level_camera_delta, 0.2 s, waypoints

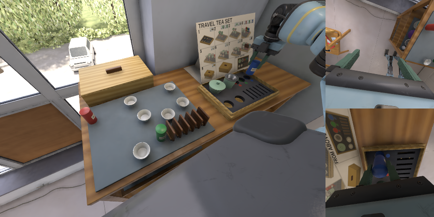R 488 335 573, 1 100 -2, 60 -2 -80, 38. L -487 148 7, 0 100 0, 87 0 50, 110. Base. Head -30 51. Camera 441, 0 78 63, 100 0 0

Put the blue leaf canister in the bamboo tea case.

R503510501500500500463 L500500500 B500500500
